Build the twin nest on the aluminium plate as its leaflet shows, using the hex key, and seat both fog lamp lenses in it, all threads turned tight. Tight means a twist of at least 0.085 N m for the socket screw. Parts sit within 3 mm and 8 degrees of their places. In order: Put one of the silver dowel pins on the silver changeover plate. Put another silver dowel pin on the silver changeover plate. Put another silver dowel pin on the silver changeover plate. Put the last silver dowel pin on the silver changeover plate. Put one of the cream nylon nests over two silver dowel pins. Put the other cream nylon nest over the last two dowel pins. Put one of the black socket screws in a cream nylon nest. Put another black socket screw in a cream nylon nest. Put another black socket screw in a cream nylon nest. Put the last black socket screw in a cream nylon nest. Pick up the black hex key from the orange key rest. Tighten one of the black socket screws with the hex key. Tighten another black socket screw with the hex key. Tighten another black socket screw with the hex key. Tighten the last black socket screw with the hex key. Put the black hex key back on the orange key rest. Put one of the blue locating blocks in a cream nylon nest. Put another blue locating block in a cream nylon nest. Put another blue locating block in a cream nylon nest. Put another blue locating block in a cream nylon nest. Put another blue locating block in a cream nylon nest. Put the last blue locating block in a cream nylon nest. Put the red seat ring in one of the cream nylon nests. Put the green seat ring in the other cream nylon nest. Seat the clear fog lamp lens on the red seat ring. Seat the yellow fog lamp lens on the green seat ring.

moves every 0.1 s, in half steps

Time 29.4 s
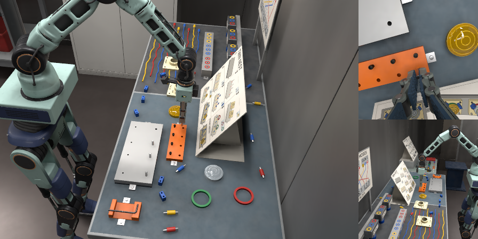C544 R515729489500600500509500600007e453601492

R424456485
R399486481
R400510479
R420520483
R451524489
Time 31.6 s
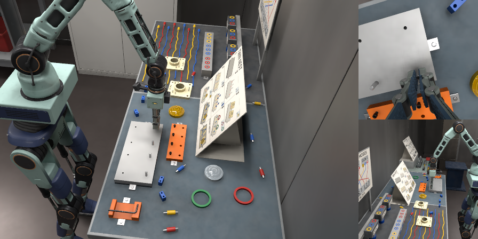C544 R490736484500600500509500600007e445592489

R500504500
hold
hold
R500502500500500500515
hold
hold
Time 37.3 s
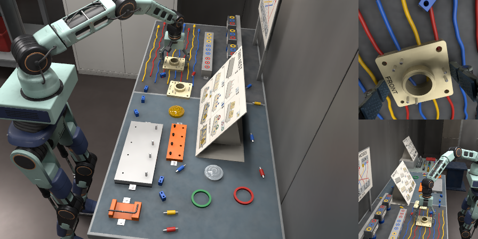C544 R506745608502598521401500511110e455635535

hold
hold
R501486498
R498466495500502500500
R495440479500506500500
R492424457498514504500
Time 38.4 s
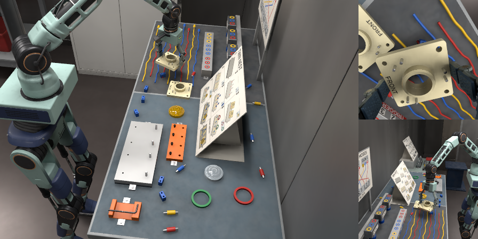C544 R501725582503599515418493557110e447606522

R478482399489570512500
R478488399490572510500
R477490396489576508500e464460491
R477492401490574506500e464466494
R478494403490574506500
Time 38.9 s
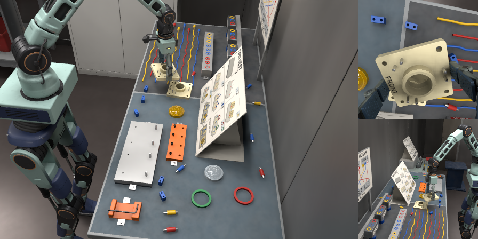C544 R495722555501600506473495596110e437594518

R480496400489576503500
R480498400487576502500
R479500402488574500500
R479502402489576499500
R478502399488576498500
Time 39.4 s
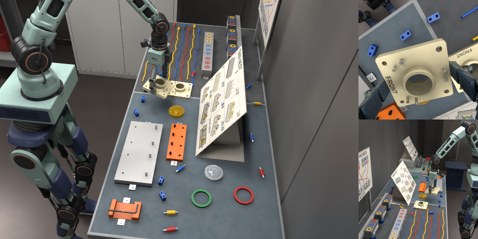C544 R490722528500600496543503590110e431589516

R476504398488574498500
R479506402489572496500
R478508399488572493500
R476510398489570491500
R478512399489568491500
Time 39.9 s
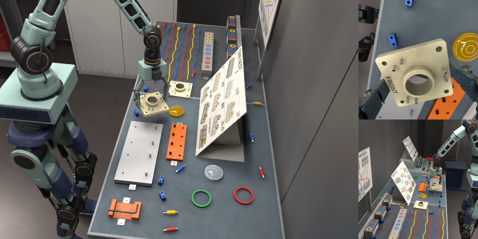C544 R484724500499599487591506541110e429587515

R480516400489564491500
R481518407489558491500
R483520422490544492500
R486522438492532493500
R490524460496518495500
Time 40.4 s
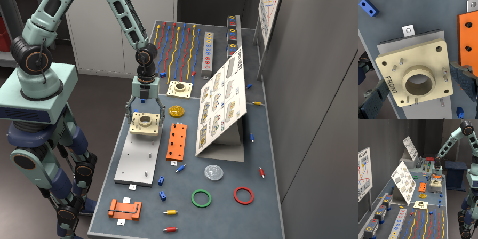C544 R479730478498598480600501493110e434590515

R495520479
R498510492
hold
hold
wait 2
R499502502
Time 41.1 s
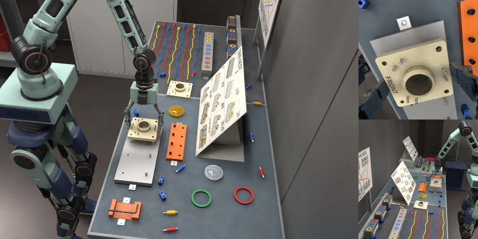C544 R479732475498598479600500491110e436592514

R497504501
R498506499
R500508500
R500512500
R500514500
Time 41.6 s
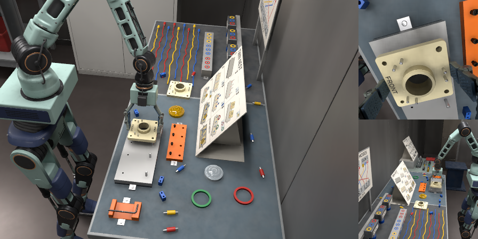C544 R478735475498598479600500491110e438593514

R500516500
R500516500
R500516500
R500514500
R500512500
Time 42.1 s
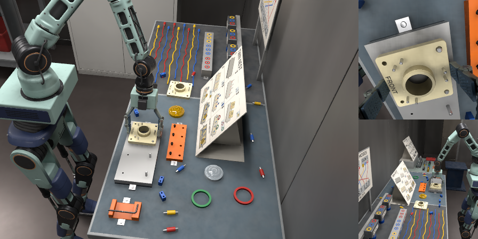C544 R478739475498598479600500491110e441596514

R500508500
hold
hold
hold
hold
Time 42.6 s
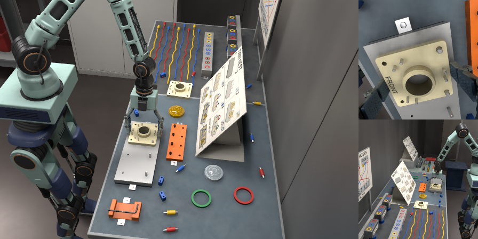C544 R478740475499598480600499491110e442596513

R500504500499500502514
hold
hold
hold
hold
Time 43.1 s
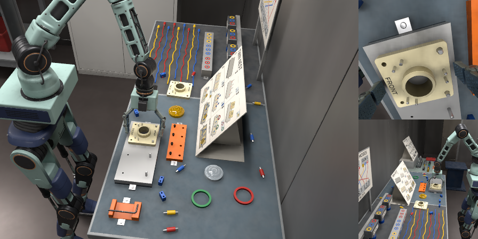C544 R478740475498598479600500491124e442597514

hold
R500492500
R500476500
R502454508
R510434524501500498500
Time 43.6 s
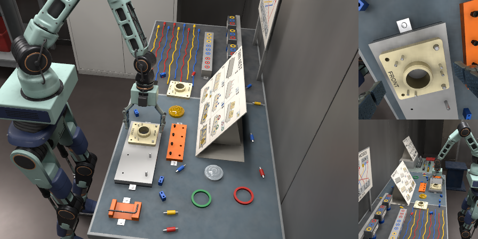C544 R479733476498598480600500491124e438593514

R521430548503500499504
R536442579504502500500
R549462602504502500500
R552480613507502499500
R551494615510502499500
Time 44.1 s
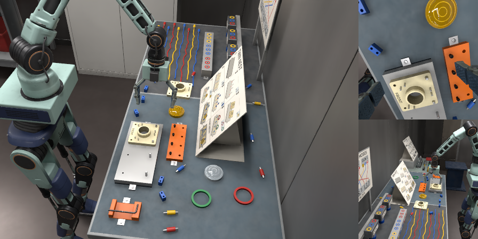C544 R490721501499599485599499489128e429590521

R552502613510502499500
R551510615510502499500
R553516616510502499500
R552520613510502499500e524548539
R551526610511502497500e525552537
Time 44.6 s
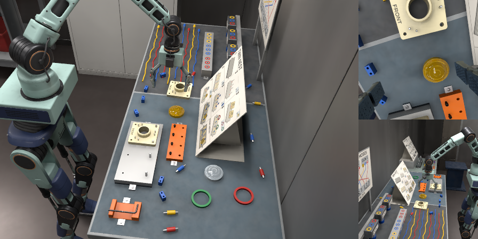C544 R503725531499600493599500487128e434601531

R547532608511502497500
R545538600510502499500
R539544583508502498500
R530546562506502497500
R519542540505500498500
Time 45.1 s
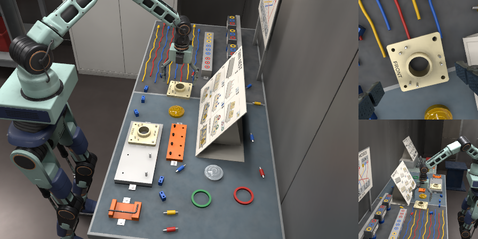C544 R513736554499600499599501485128e441616539

R513534518
R506522506
hold
hold
hold
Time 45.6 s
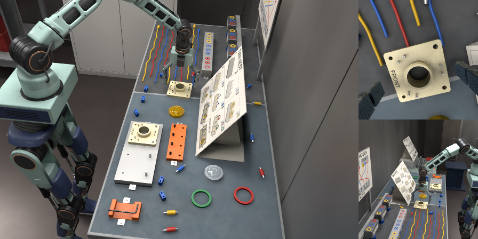C544 R514739556500600500599500485128e443620540

hold
R499510497
R500520496500502500500
R500528496
R501528498
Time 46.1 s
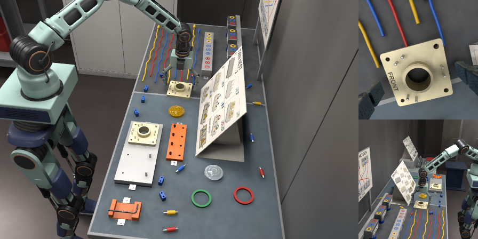C544 R514744555499600500599501484128e445622540

R500524500
R500516500
R500508500
hold
R500500500501500498466
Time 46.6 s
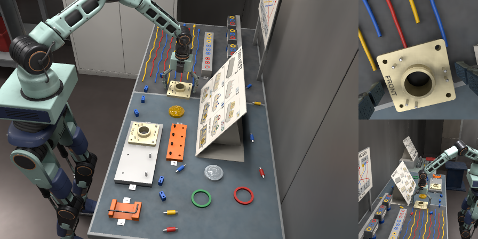C544 R514747555500600500599500484128e446625541

hold
hold
hold
hold
hold
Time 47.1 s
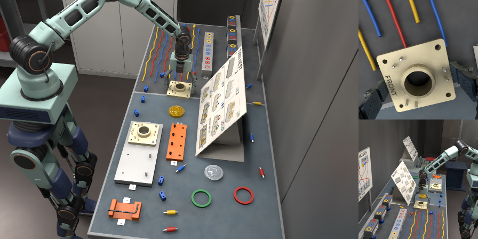C544 R514747555500600500599500484110e445624541

hold
hold
R500484500
R500464500
R502436501
R501420498
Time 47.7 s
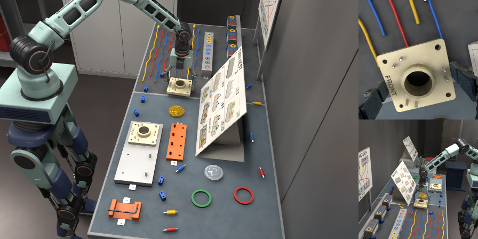C544 R514740555501600500599500484109e443620540

R496424486
R490440469
R478458436499500502500
R467470402
R460480382
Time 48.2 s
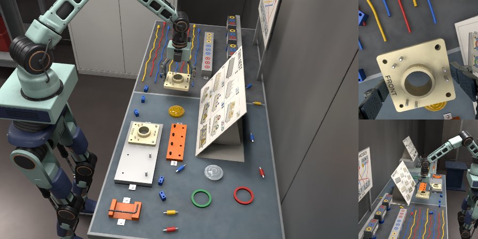C544 R510725542500600500599500485109e438605533

R458486377499498502500e486448451
R457492376e490456451
R457494376499498502500e495460447
R458496377
R458498374499498502500
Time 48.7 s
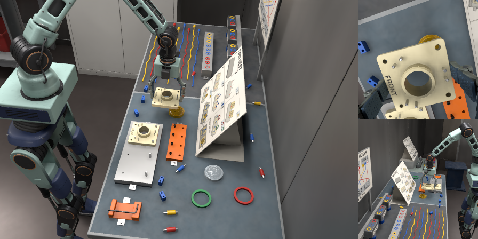C544 R498723508501600501599500486109e436592517

R458502378
R456504377499498502500
R457504376
R458504377499498502500
R458508374
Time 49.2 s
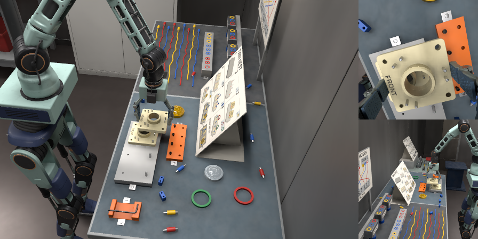C544 R487724474500600501599500488109e437587500

R458512378498498499500
R458516381498498499500
R461518389
R466522404499498502500
R474524426
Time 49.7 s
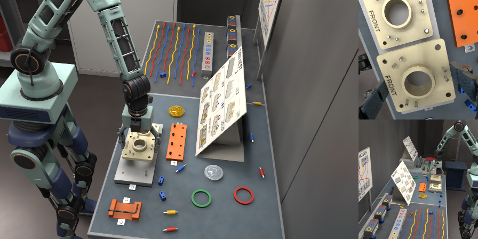C544 R477729443500600501600500490109e441588481

R486524456
R492520477
R498512492
hold
hold
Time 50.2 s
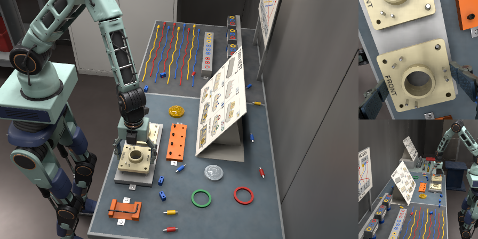C544 R475734437500600500600500491109e444591476

R500498500
hold
R501500498
R504500497
R504502497
R501506498
R500510500
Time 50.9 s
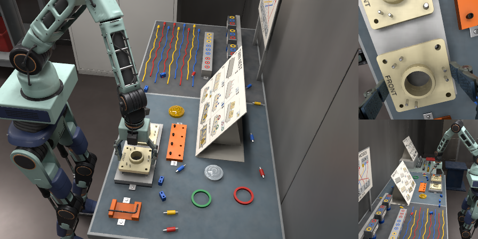C544 R475734436500600500600500491109e445592475

R500514500
R500516500
R500516500
R499516502
R499514502
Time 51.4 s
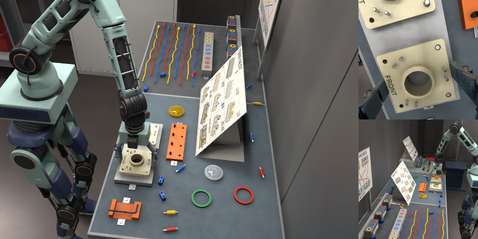C544 R475739437500600500600500491109e447595473

R500510500
R500506500
R500504500
hold
hold
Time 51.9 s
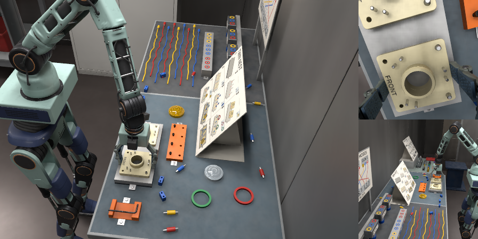C544 R475740437501600500600499490109e448595472

R500502500501500503514
hold
R500502500
hold
R500492500
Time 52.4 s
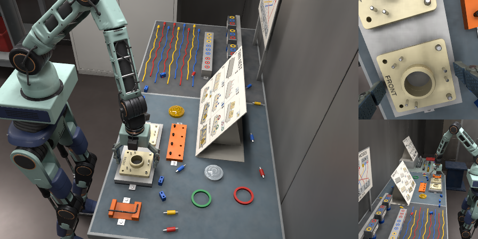C544 R475741437500600500600500490124e448596473

R500474500
R506450510500496500500
R519430529500488500500
R538428555500474500500
R554442580500458500500
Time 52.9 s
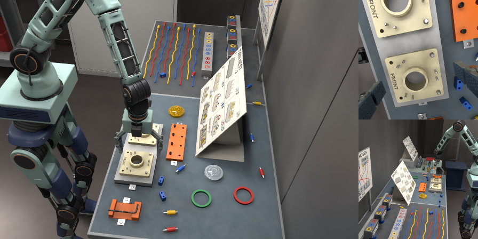C544 R479727443500600500600500500124e441588481

R565462598499446502460e485490556
R569478602500440500460e500502550
R570492605502438501460e509510542
R568504604502438501460
R566516600500440500460
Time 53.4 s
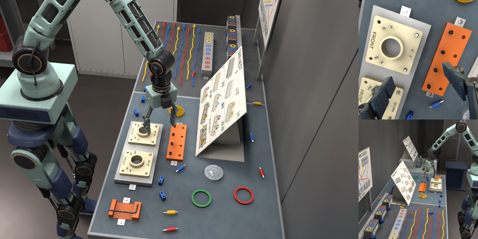C544 R497721470499600500585501553085e441589493

R563528597501444498460
R554540580503454499460
R539552558503464499467
R523552533501478498500
R510540515
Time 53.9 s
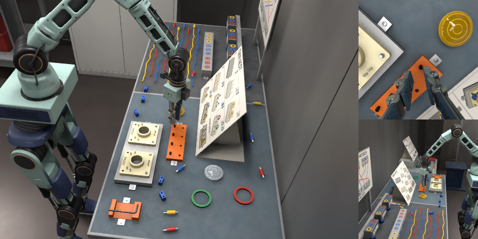C544 R509733489499600499558501581023e450599499

R503524504
hold
R498502499
hold
hold
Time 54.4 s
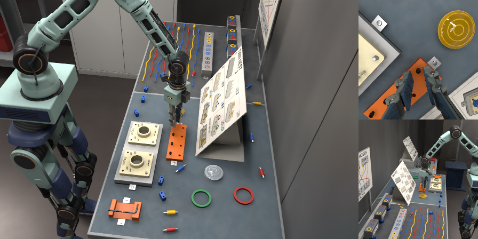C544 R510736490500600500558500581023e452601499

R499510502
R498518504
R498522504
R499516502
R500510500
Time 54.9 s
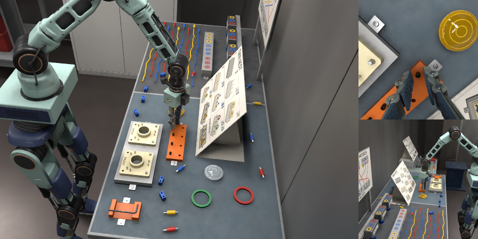C544 R509740490500600500558500581023e454603499

hold
hold
R500500500500500500478
hold
hold
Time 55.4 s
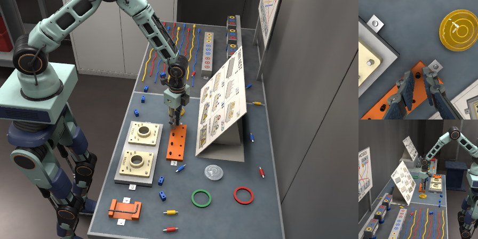C544 R509740490500600500558500581014e454603499

hold
hold
hold
hold
hold
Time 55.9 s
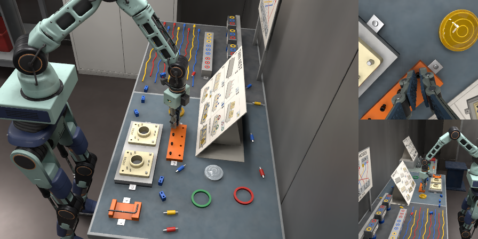C544 R509740490500600500558500581008e454603499

R500482500
R497464501
R483440498500496500500
R463424496500492500500
R427430492500486500500
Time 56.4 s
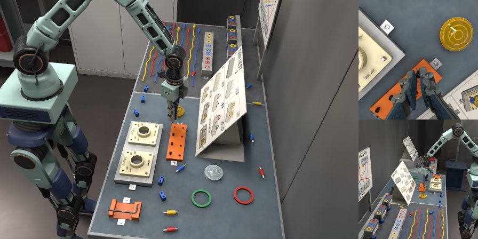C544 R506728490501600500556500583008e446594498

R392450488499478502500
R380476486501474503500
R381494487501476503500
R401510489501480503500
R422520493501486503500
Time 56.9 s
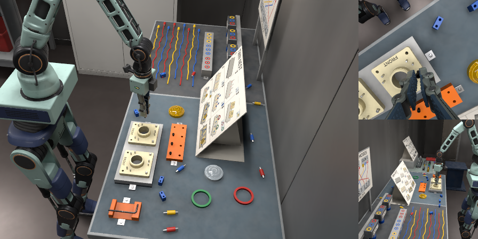C544 R476722486501600500537499593008e427580492

R450524495498492504500
R474522497499496502500
R491514500
R498506499
hold
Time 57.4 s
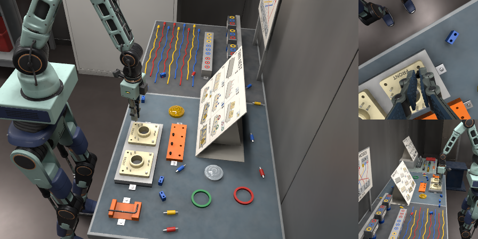C544 R469727486500600500533500594008e427580492

hold
R499502502
R496508503
R496516503
R500522500
R501520498
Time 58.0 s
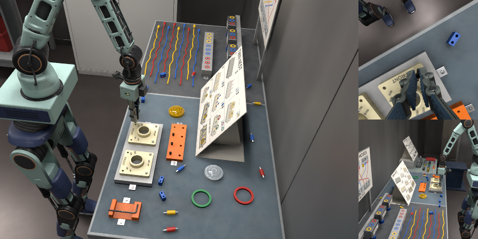C544 R469730486500600500533500594008e430581492

R500514500
R499512502
R500514500
R500514500
R500512500
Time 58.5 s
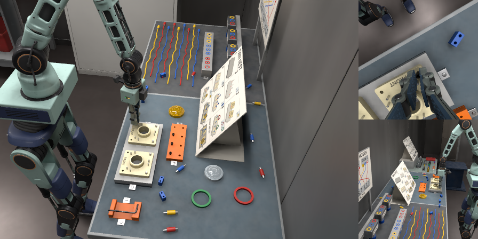C544 R469734486500600500533500594008e434584492

R500508500
R499506502500504500500
R501504503500530500500
R501504503500562500500
R501504503500580500500
